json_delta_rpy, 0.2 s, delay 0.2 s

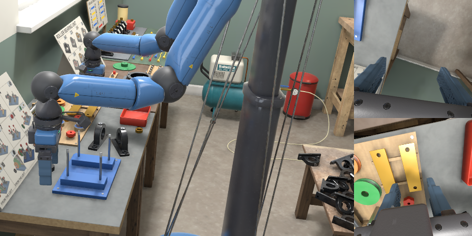R 482 -394 93, 0 0 -100, -99 16 0, 51. L 530 395 196, 0 0 -100, 0 100 0, 94. Base. Camera 354 1443 832, -12 -90 -41, -99 9 9

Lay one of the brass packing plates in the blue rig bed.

{"base": {"forward": 0.3, "left": 0.6, "turn_left": 0.0}}
